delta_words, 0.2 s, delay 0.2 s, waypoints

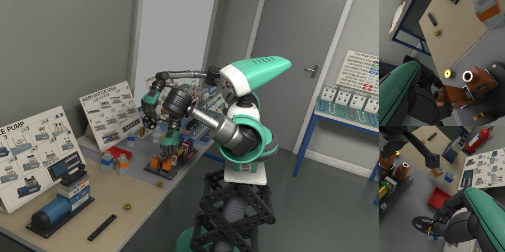R -95 683 1530, 0 100 1, -40 0 -92, 0, tips 15 39 124, 23 52 125, 6 53 125, -10 43 56, -22 42 51. L 27 787 1302, 23 97 -8, 40 -2 92, 16, tips 15 -25 124, 15 -67 125, 7 -45 63, -10 -43 56, -22 -42 51. Base. Camera 882, 7 42 91, 99 -17 0

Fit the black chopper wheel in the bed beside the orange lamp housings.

R right 0t502513495i498494498m500495497r500499502l500500500 L left 2 down 2 near 1 cw 1 close 15t501487497i502513497m500500500r501501500l501501501 B500500500
